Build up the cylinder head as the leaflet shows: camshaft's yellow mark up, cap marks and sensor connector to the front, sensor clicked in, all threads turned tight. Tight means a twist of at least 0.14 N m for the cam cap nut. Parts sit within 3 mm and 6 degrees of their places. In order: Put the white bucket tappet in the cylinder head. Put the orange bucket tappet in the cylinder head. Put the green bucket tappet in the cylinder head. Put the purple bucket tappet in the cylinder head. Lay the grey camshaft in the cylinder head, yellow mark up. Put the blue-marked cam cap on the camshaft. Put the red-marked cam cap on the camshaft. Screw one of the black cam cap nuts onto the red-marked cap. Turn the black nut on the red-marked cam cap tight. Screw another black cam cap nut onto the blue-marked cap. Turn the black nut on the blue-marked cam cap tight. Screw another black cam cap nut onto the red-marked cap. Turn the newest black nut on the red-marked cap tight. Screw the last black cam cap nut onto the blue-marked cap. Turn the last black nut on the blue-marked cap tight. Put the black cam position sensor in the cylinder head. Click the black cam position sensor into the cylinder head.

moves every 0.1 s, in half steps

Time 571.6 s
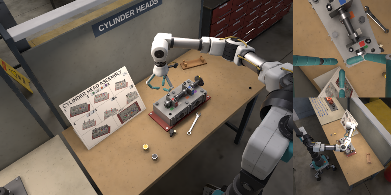C549 R495744472499600500475500403026t500481667i517510667m483509668e585682472

R662500530499410498500
R662502530499412498500
R661504528499412498500
R661510528501410497500
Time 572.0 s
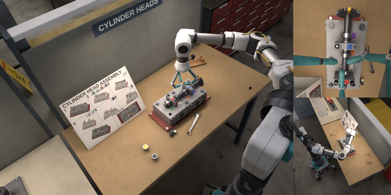C549 R524745477499600500528500404026t500481667i517510667m483509668e613680476

R659518529501410497500
R659526529499410498500
R656536528499410498500
R656544528499410498500
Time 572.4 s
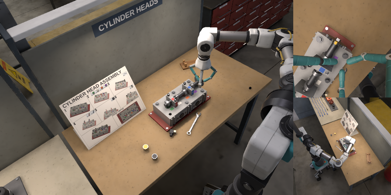C549 R552750483500600500574500433026t500481667i517510667m483509668e640675472

R655550529499410498500
R652552529500412500500
R652554529500412500500
R652554529500412500500
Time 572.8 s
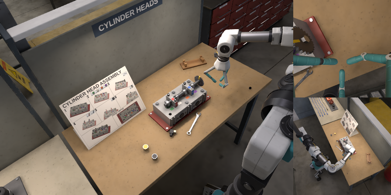C549 R579760489500600500598500480026t500481667i517510667m483509668e661667463

R652554529500410500500
R652554529500410500500
R652554529500410500500
R649552528500412500500
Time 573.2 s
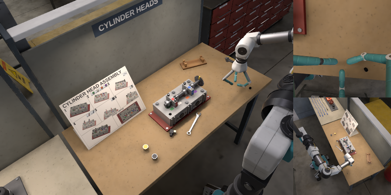C549 R605770494500600500594500533026t500481667i517510667m483509668e674657454

R637548526502422499500e535470464
R616540522502432499500
R584528514500450500500
R555518508500466500500
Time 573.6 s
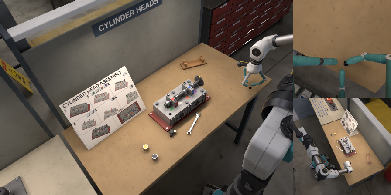C549 R626778499500600500572500569026t500481667i517510667m483509668e679652448

R530508504500482500500
hold
hold
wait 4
R496498498
